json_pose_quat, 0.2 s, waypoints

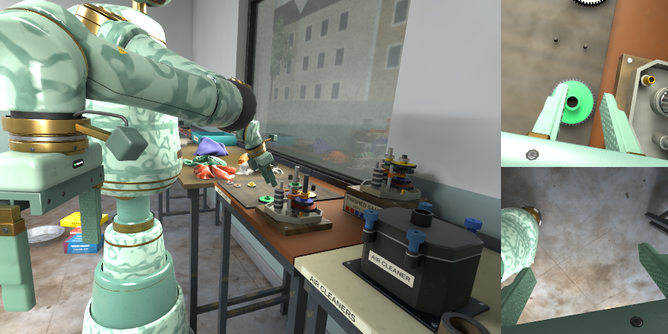R 141 -580 166, 0 0 -100, 0 -100 0, 110. L 452 99 78, 46 19 -87, 38 -93 0, 35. Base. Camera 322 -858 338, 5 98 -21, 100 -4 6
{"right": {"position": [0.141, -0.580, 0.166], "rotation": [0.000, 1.000, 0.000, 0.000], "gripper": 0.110}, "left": {"position": [0.452, 0.099, 0.078], "rotation": [0.049, -0.949, -0.187, -0.251], "gripper": 0.035}, "base": [0.000, 0.000, 0.000]}

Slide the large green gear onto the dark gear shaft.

{"right": {"position": [0.141, -0.580, 0.165]}, "left": {"position": [0.447, 0.106, 0.051], "rotation": [0.050, -0.949, -0.187, -0.251]}}
